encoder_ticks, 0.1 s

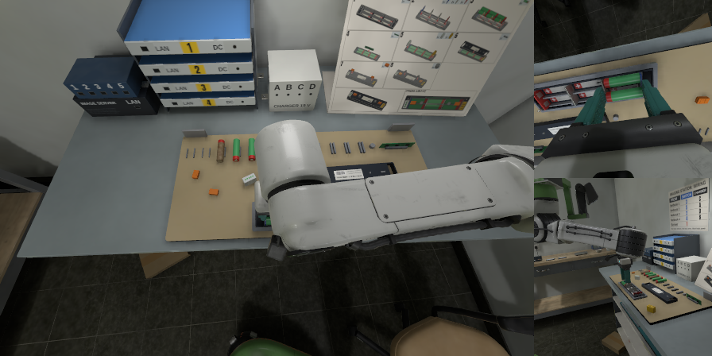R joints 24 78 -105 139 71 -91 97, 617 221 50, 1 -2 -100, -34 94 -2, 64. Torso joints 433. Base. Head 18 65. Camera 500 214 472, 40 13 -91, 31 -95 0
2322,2933,859,3633,2856,1012,3147,64,433,0,0,2048,2254,2787

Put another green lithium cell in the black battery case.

2329,2927,851,3631,2845,1018,3141,61,433,0,0,2048,2254,2787
